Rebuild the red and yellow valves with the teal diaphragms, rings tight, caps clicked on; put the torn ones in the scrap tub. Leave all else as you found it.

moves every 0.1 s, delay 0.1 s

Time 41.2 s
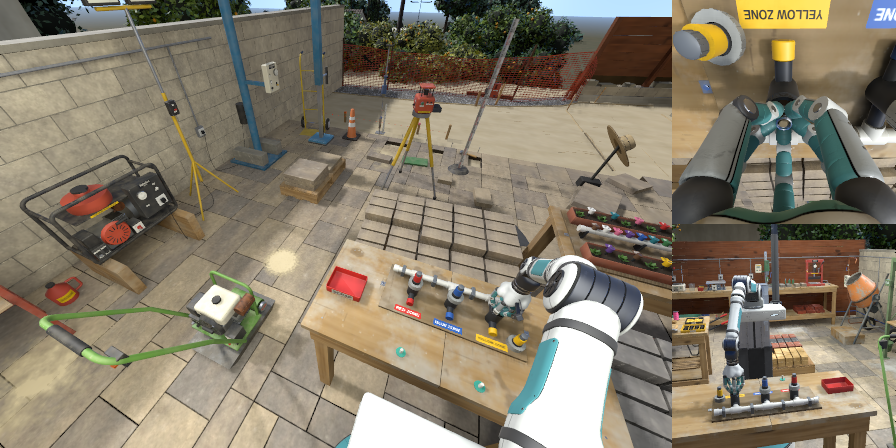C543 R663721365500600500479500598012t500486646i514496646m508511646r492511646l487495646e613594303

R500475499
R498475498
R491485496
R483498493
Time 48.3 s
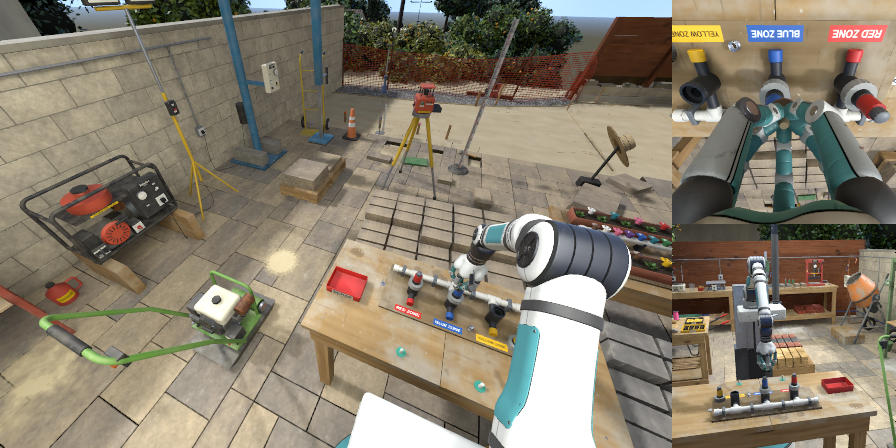C543 R617697378500600500479500598006t500488646i511496646m506509646r494509646l489496646e588569305

R446504514
R446505513
R446507513
R447507514
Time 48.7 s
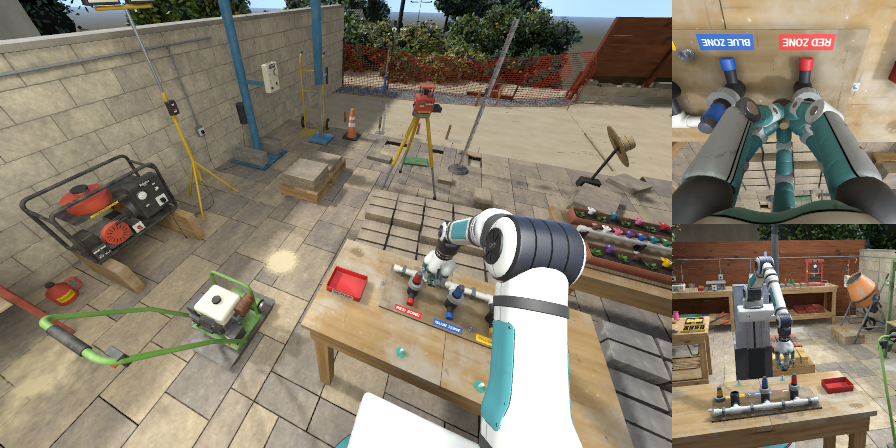C543 R594699384500600499479501598006t500488646i511496646m506509646r494509646l489496646e577569309

R447508514
R447509513
R447511513
R448511514i484506489m490487490r509486490l516505490
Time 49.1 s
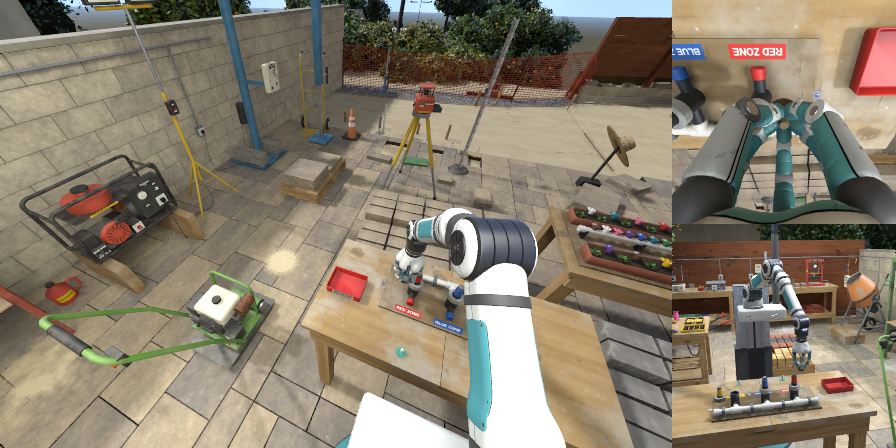C543 R571703391500600499479501598006t500488646i511496646m506509646r494509646l489496646e566573313

R448512513
R448513513
R448514513
R449516513
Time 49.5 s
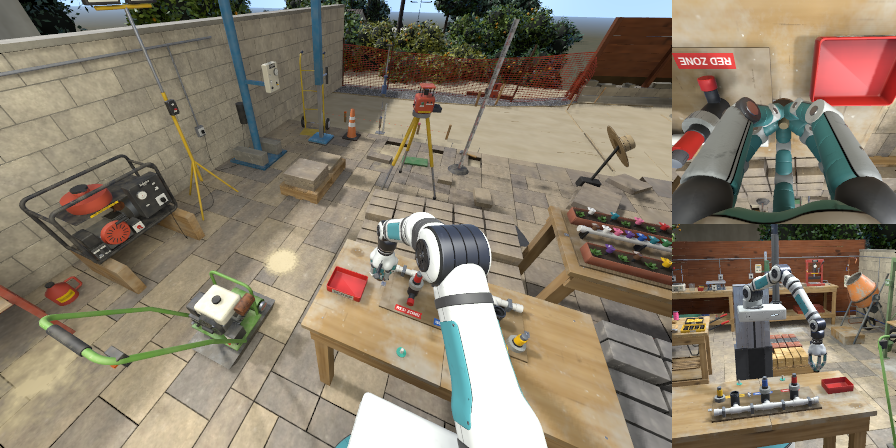C543 R548709397500600499479501598006t500488646i511496646m506509646r493509646l489496646e555581318

R452518511
R457518510
R469516507
R482513504
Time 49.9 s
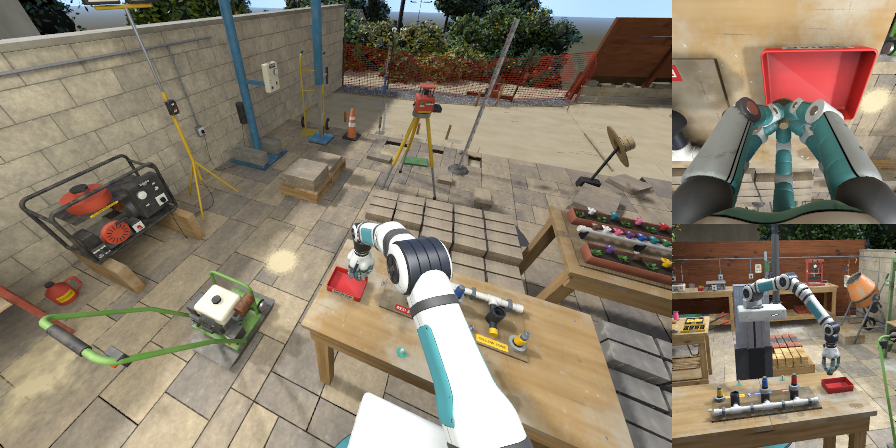C543 R528717403500600499479501598006t500488646i511496646m506509646r493509646l489496646e545594321

R493507501
hold
hold
hold
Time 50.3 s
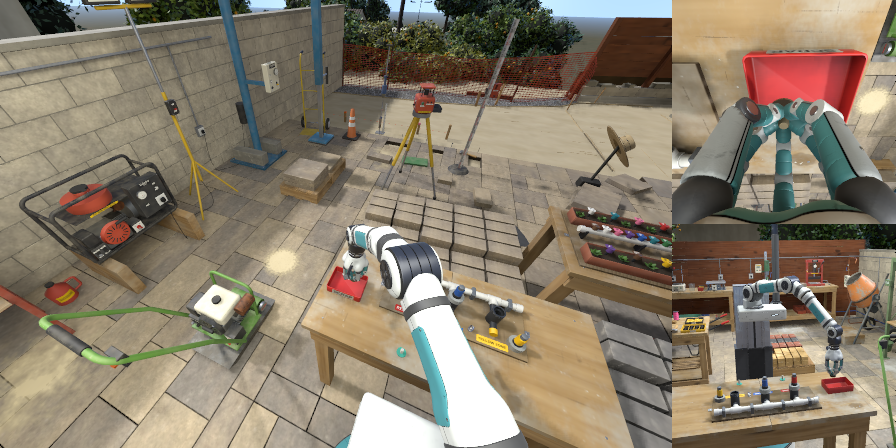C543 R525720404500600500479500598006t500488646i511496646m506509646r493508646l489496646e542599322

hold
R501500499
R499508500
R498519501
R498532501
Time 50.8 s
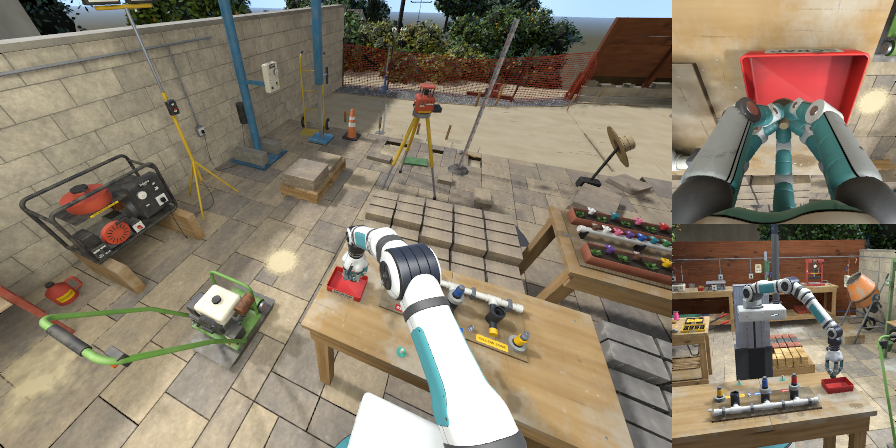C543 R524723404500600500479500598006t500488646i511496646m506509646r493508646l489496646e542600322

R500538500
R501532498
R501521498t500508495i487504492m493490493r507490493l513504492
R501509499t500503499i496501498m498497498r503497498l504501498
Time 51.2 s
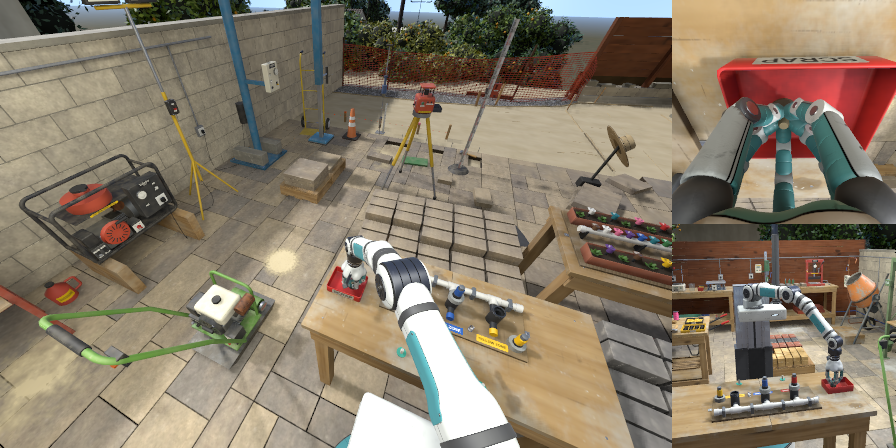C543 R524737404500600499479501598006t500488646i511496646m506509646r493509646l489496646e541613324

Rt500499500i501500500m500501500r500501500l499500500
hold
R500499498t500499499m500500499r499500499
Ri500500499m500500499r499500499l500500499
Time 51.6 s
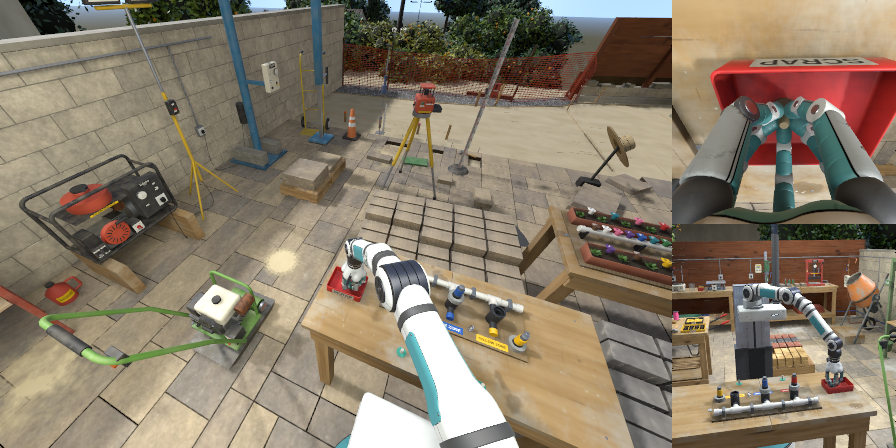C543 R524739405500600500479500598010t500486646i513496646m507511646r492510647l488496646e541616324

Rt500497499i503499499m502502499r498502499l497499499
Rt500495500i506498500m504505500r497505500l494498500
Rt500496501
hold
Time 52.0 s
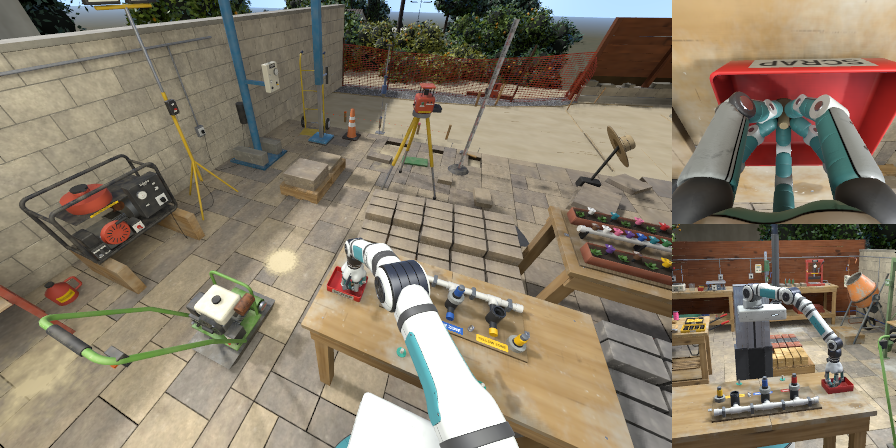C543 R524739405500600500479500598017t500483645i516495646m509513645r490513646l484495646e541616324

R501497499t500498501m502502501r499502501
R501488499m501501501
R501479498
R502473497
